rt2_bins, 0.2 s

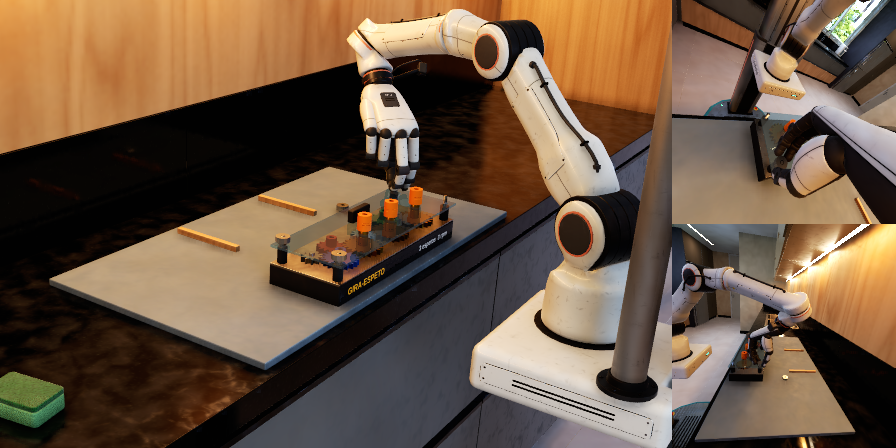R 557 -202 114, -1 0 -100, -77 63 1, 20, tips 21 47 176, 33 86 176, 9 88 178, -14 60 79, -31 60 72. Base. Camera -362 1471 736, 50 -79 -36, -83 -55 5

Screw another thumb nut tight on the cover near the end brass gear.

0 128 129 128 129 128 180 212 128 126 128 128 130 128 128 130 128 128 128 128 128 128 128 128 128 128
